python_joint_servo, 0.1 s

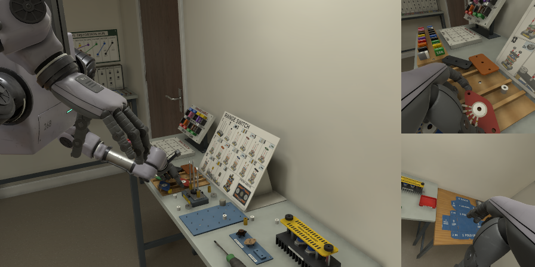R joints 33 99 135 -87 80 -135, 325 -310 514, 0 0 -100, 100 0 0, 96, tips 15 -12 123, 26 105 124, 5 106 125, -16 106 122, -40 102 103. L joints -30 30 96 -20 -67 149, 269 564 18, 48 16 -86, 41 -91 5, 44, tips 14 -5 125, 24 -86 126, 5 -44 65, -12 -41 57, -27 -39 53. Torso joints 683. Base. Camera 554 -887 752, -12 94 -33, 99 11 -4
right.servo_j([0.568, 1.731, 2.349, -1.511, 1.403, -2.362])
right.gripper.move(0.096)
right.move_thumb(0.015, -0.012, 0.123)
right.move_index(0.026, 0.105, 0.124)
right.move_middle(0.005, 0.106, 0.125)
right.move_ring(-0.016, 0.106, 0.122)
right.move_little(-0.040, 0.102, 0.103)
left.servo_j([-0.527, 0.515, 1.680, -0.354, -1.172, 2.599])
left.gripper.move(0.044)
left.move_thumb(0.014, -0.005, 0.125)
left.move_index(0.024, -0.086, 0.126)
left.move_middle(0.005, -0.044, 0.065)
left.move_ring(-0.012, -0.041, 0.057)
left.move_little(-0.027, -0.039, 0.053)
torso.move(0.683)
base.move(0.000, 0.000, 0.000)

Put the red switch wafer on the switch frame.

right.servo_j([0.567, 1.733, 2.350, -1.510, 1.400, -2.361])
left.servo_j([-0.537, 0.529, 1.703, -0.342, -1.189, 2.600])
left.gripper.move(0.030)
left.move_thumb(0.016, -0.017, 0.125)
left.move_index(0.023, -0.074, 0.125)
left.move_middle(0.005, -0.045, 0.063)
left.move_ring(-0.012, -0.042, 0.056)
left.move_little(-0.027, -0.040, 0.051)
